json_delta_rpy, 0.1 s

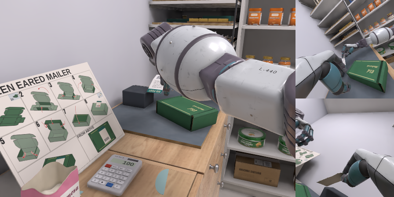R 869 -210 159, 76 52 -39, 35 17 92, 0, tips 21 50 153, 25 65 155, 8 55 79. L 768 53 189, 12 -33 -94, -32 88 -35, 38, tips 21 -28 154, 30 -87 155, 6 -88 155. Base. Camera 466 859 422, 40 -86 -31, -90 -43 1

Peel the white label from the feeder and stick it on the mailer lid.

{"right": {"position": {"x": -22.2, "y": 11.5, "z": 0.1}, "rotation": {"roll": 1.4, "pitch": -0.4, "yaw": -2.4}}}
